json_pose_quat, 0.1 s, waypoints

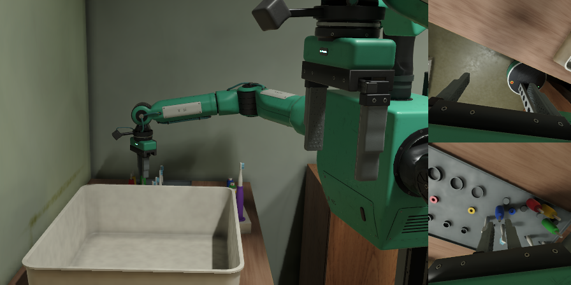R 520 -722 96, -1 0 -100, 35 -94 0, 21. L 432 488 474, 0 0 -100, 0 -100 0, 110. Base. Camera 685 968 606, -23 -95 -23, -97 23 2
{"right": {"position": [0.520, -0.722, 0.096], "rotation": [0.001, -0.984, -0.179, 0.003], "gripper": 0.021}, "left": {"position": [0.432, 0.488, 0.474], "rotation": [0.000, 1.000, 0.000, -0.001], "gripper": 0.110}, "base": [0.000, 0.000, 0.000]}

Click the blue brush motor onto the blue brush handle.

{"right": {"position": [0.520, -0.721, 0.076], "rotation": [-0.002, -0.984, -0.178, 0.002]}}
